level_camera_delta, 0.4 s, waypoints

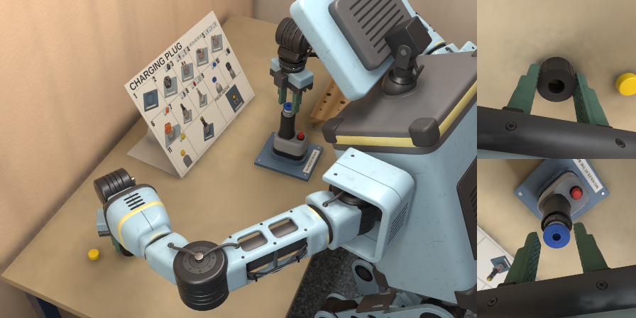R 133 898 1086, 0 100 0, 61 0 -79, 40. L -265 1070 761, 0 100 0, -99 0 -14, 39. Base. Camera 1091, 0 71 70, 100 0 0

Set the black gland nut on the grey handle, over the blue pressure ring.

R502485502 L500500500500500500461 B500500500
